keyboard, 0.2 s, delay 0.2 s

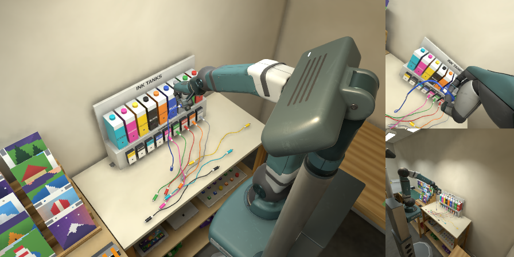R -33 797 844, -4 100 3, -58 -5 81, 0, tips 18 34 107, 19 54 110, 6 45 63. Base. Camera 1197, 0 74 68, 100 -1 0

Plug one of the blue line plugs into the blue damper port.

> a37 s25 q5 x1
